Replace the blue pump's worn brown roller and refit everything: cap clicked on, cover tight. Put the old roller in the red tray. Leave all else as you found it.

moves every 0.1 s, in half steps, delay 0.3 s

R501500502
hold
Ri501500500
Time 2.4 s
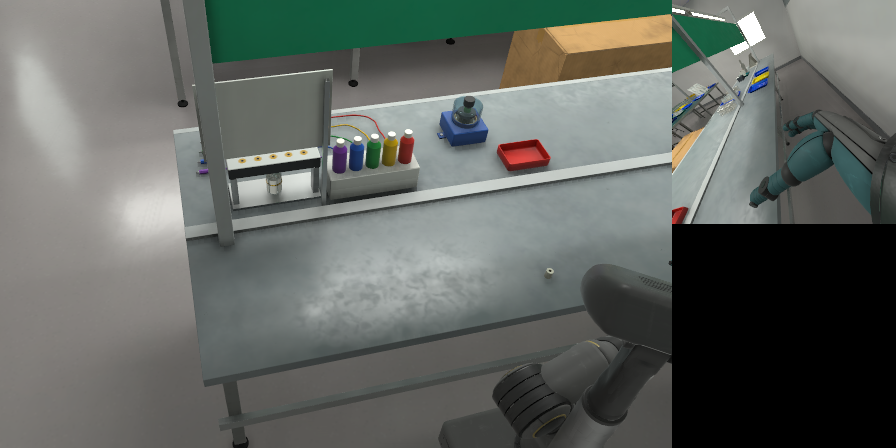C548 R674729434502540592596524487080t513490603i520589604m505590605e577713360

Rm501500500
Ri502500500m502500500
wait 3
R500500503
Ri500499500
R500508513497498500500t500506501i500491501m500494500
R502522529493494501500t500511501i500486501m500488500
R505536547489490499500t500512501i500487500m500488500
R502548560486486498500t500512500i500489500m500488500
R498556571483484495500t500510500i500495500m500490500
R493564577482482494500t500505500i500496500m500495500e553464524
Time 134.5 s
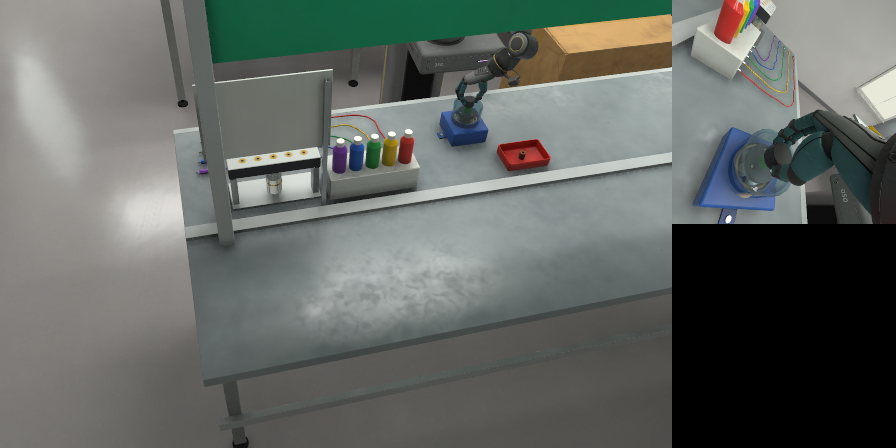C548 R604780629500600500402500519021t504523603i521554605m506559606e617696694

hold
Rt519532485i496485494
Rt512520494i497491497m499488496
R498498501500496500500t502504500i499498500m500498500
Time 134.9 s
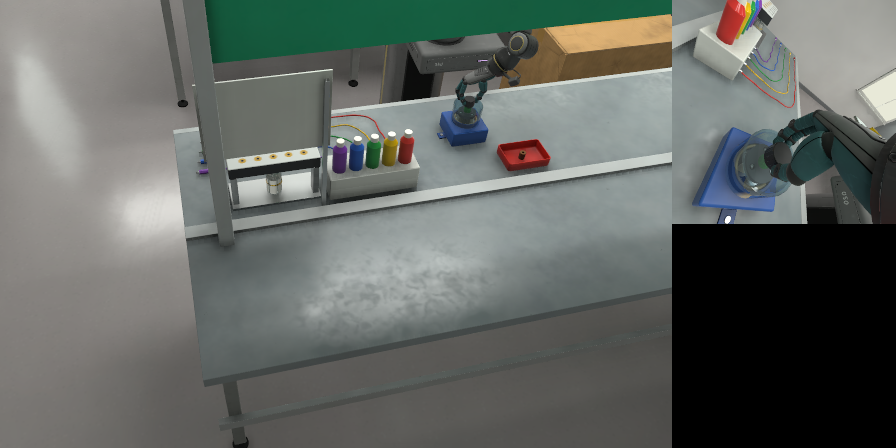C548 R604780629499600500401499515021t505522603i522554605m506558605e617695695

R498498501500492500500t500499500i500501500m500501500
R498498501500488500500t500499500i500501500m500501500
R500500500502488499500t501499500i500502500m500502500
R500500500502486499500t501498500i500502500m500502500
R500492500500490500500t503493500i500507500m500507500
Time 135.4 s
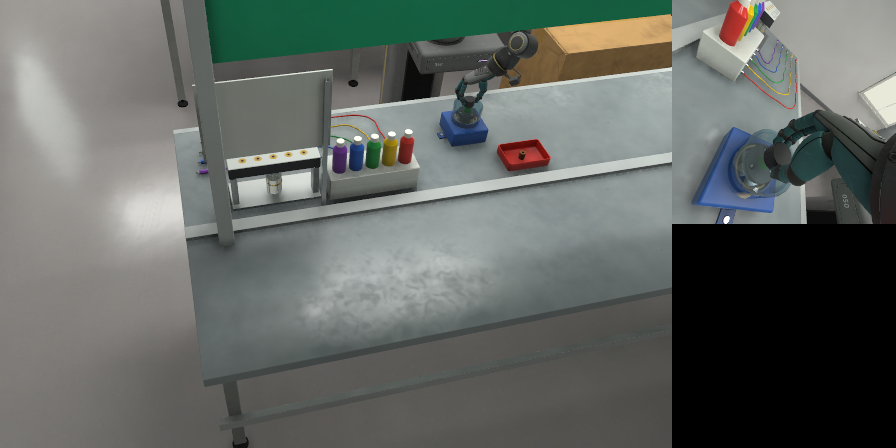C548 R604780629499600500401499512025t504520604i522556606m506560606e617695695

R500476500500498500500t505489500i500514499m499511499
R499452498496504501500t505486500i498516499m499515499
R498420497486500501500t504484501i498517500m499516500
R499402496470488504500m500510500
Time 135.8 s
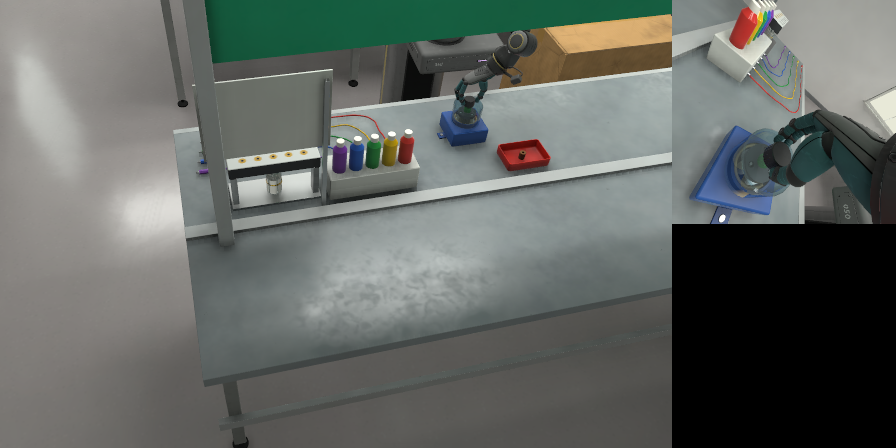C548 R604780629499600500400499505032t506517604i522560606m506563606e616694697

R498402494449466507500t502494500i499505500m500503500
R497416492435446505500i500501500
R497432490429432500500
R496446488430430492500
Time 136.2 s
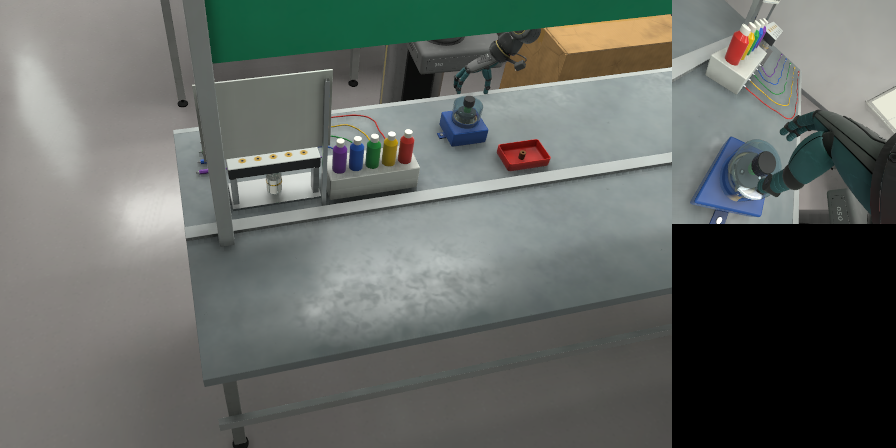C548 R604768629499600492400499504068t511499605i520580605m505581606e613689703

R497454487432430485500
R497460490439436482500
R499470493455450482500
R499482496472466487500
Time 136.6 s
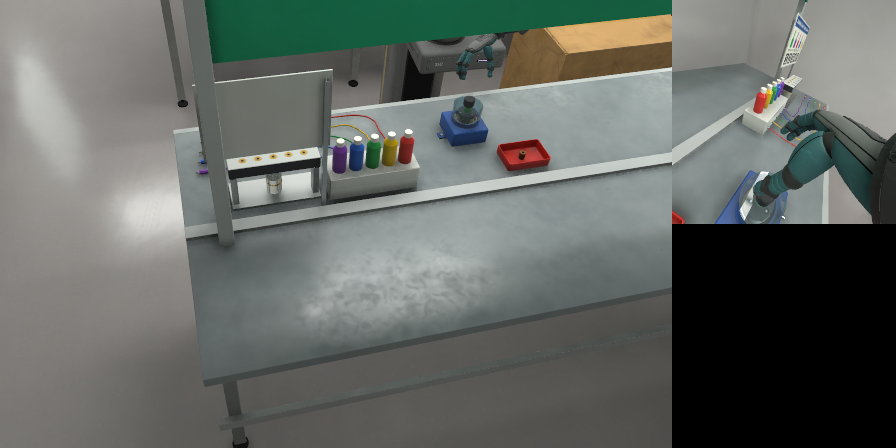C548 R603755626507588454405492470070t512498604i520581605m505581606e598682722

R499492496485482491500
R498496497
hold
hold
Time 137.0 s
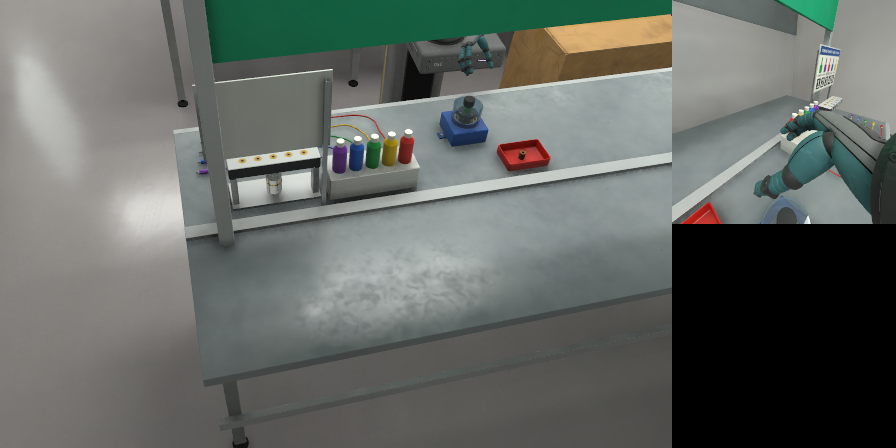C548 R604749624533570436418488444070t512498604i520581605m505581606e586682734

hold
hold
hold
hold
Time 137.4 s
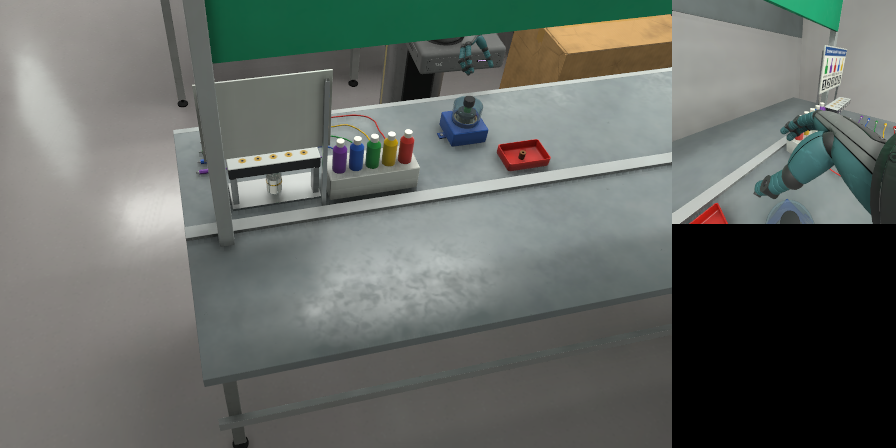C548 R604748624537567436420488442070t512498604i520581605m505581606e586682734

hold
hold
hold
hold
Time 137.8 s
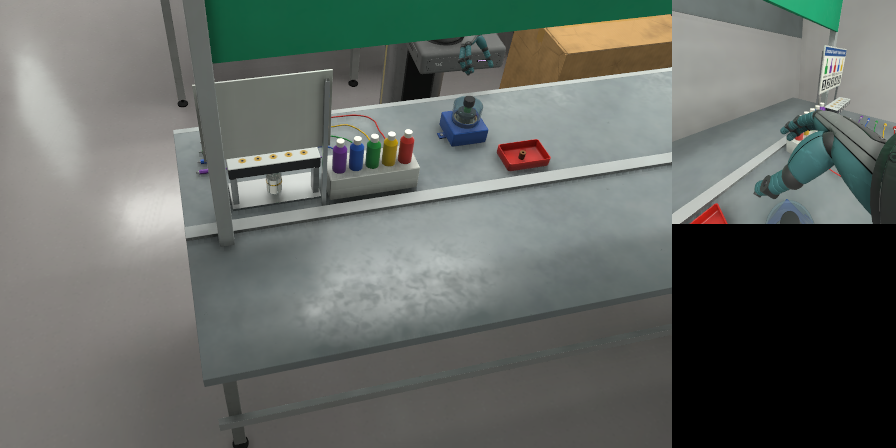C548 R604748623537567436420488442070t512498604i520581605m505581606e586682734

hold
hold
hold
hold
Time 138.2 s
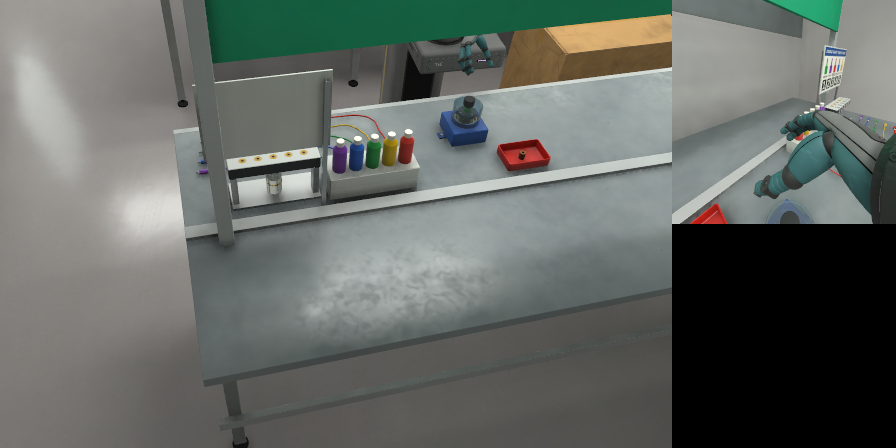C548 R604748623537567436420488442070t512498604i520581605m505581606e586682734

done
